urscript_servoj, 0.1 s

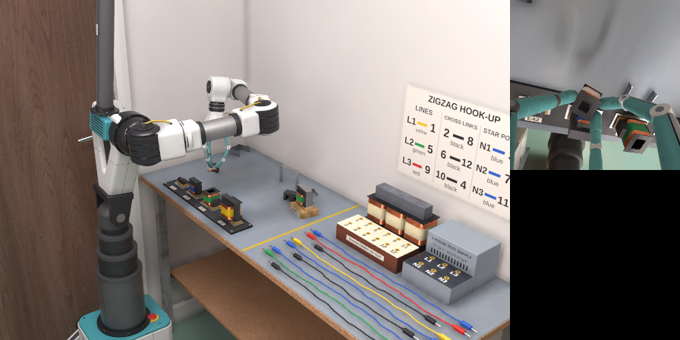R joints 100 14 -92 91 -77 100 -1, 426 43 904, -19 -16 -97, -17 -97 19, 22, tips 0 -31 200, 9 6 199, -9 6 199. Torso joints 269. Base. Camera -622 -1761 1837, 51 75 -42, 82 -57 0
servoj([1.7514, 0.2444, -1.6111, 1.5957, -1.3468, 1.7450, -0.0241])
rq_move(222)
set_thumb([0.000, -0.031, 0.200])
set_index([0.009, 0.006, 0.199])
set_middle([-0.009, 0.006, 0.199])
set_torso([0.269])
set_base([0.000, 0.000, 0.0000])

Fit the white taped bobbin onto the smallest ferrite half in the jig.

servoj([1.7301, 0.1214, -1.5961, 1.6096, -1.3122, 1.7376, -0.0918])
rq_move(244)
set_thumb([0.000, -0.022, 0.199])
set_index([0.005, -0.001, 0.197])
set_middle([-0.005, 0.000, 0.197])
